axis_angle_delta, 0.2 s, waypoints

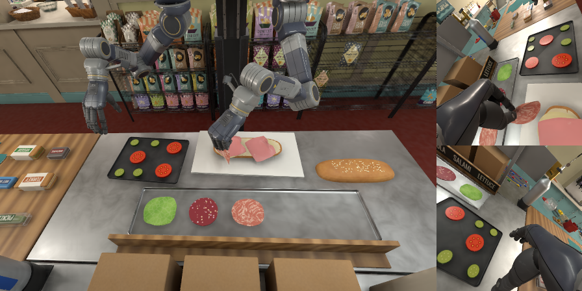R 400 -435 156, 0 0 -100, 100 -9 0, 96, tips 15 -12 123, 21 106 124, 4 106 125, -13 107 122, -28 104 102. L 502 -30 126, -1 1 -100, -58 81 1, 0, tips 15 -39 125, 17 -52 126, 6 -45 63, -10 -43 56, -22 -42 51. Base. Camera 941 6 617, -67 -7 -74, -5 100 -5

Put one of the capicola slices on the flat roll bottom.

right position: 0.0 0.0 0.0
left position: -3.6 -1.8 -0.2; rotation: -0.04 -0.02 -1.00 9.6; thumb: 0.1 -1.0 -0.3; index: 0.1 1.1 -0.4; middle: 0.0 0.0 0.1; ring: 0.0 0.0 0.0; little: 0.1 0.1 0.0
base: 0.0 0.0 0.0
